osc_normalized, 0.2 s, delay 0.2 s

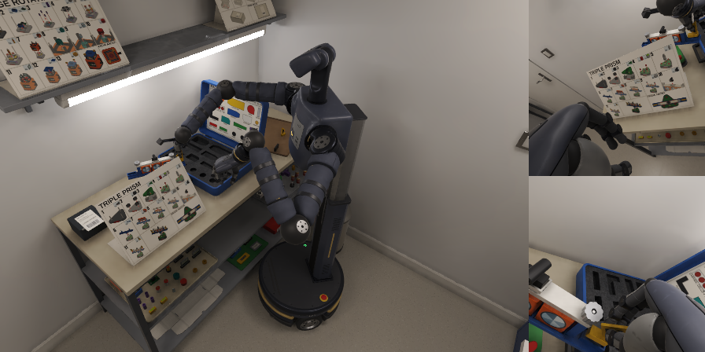R 635 -269 197, 2 -10 -99, 21 -97 10, 0, tips 15 39 124, 24 53 125, 6 54 125, -10 43 56, -22 42 51. L 436 201 389, 0 0 -100, -94 34 1, 21, tips 15 -29 125, 24 -65 125, 7 -65 125, -10 -41 66, -21 -39 60. Base. Camera 495 1145 1192, -16 -75 -64, -98 19 2

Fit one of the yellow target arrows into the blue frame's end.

[0.000, 0.000, -0.040, 0.000, 0.000, 0.000, 0.99, 0.000, 0.000, 0.000, 0.000, 0.000, 0.000, 0.000, 0.000, 0.000, 0.000, 0.000, 0.000, 0.000, 0.000, 0.000, 0.000, 0.000, 0.000, 0.000, 0.000, 0.000, 0.55, 0.000, 0.000, 0.000, 0.000, 0.000, 0.000, 0.000, 0.000, 0.000, 0.000, 0.000, 0.000, 0.000, 0.000, 0.000, 0.000, 0.000, 0.000]
